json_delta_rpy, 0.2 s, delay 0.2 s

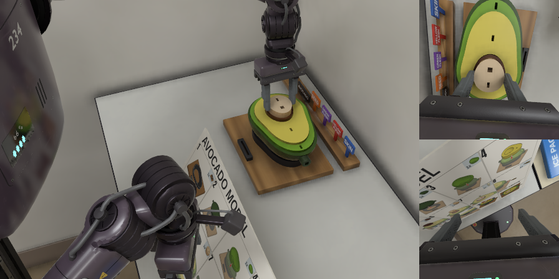R 317 -17 237, 8 0 -100, 0 -100 0, 110. L 460 518 129, 5 -14 -99, -91 -42 1, 56. Base. Camera 425 -423 955, -11 69 -71, 99 10 -5

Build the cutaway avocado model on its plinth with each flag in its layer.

{"left": {"position": {"x": -0.1, "y": -0.1, "z": -0.4}, "rotation": {"roll": -0.5, "pitch": -0.2, "yaw": 0.0}, "grip": 0.62}}
